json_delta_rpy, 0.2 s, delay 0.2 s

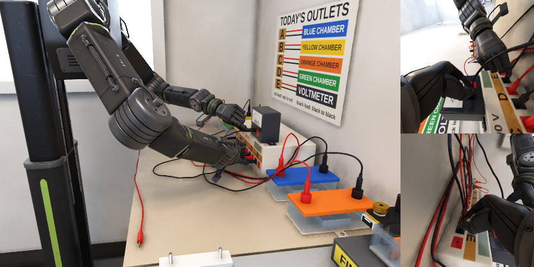R 520 -98 46, 82 23 -52, -17 97 17, 0, tips 19 32 104, 14 47 105, 6 37 56, -9 35 50, -18 34 45. L 525 -52 144, 80 -23 -56, 2 94 -35, 0, tips 17 -31 105, 14 -46 104, 5 -37 57, -8 -35 51, -18 -33 46. Base. Camera 234 -935 410, 15 94 -30, 99 -15 0

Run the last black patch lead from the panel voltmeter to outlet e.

{"right": {"position": {"x": -5.7, "y": 0.1, "z": -1.1}}, "left": {"position": {"x": -5.6, "y": -0.3, "z": -0.8}, "rotation": {"roll": 0.0, "pitch": 0.1, "yaw": 0.0}}, "base": {"forward": 0.3, "left": 0.0, "turn_left": 0.0}}
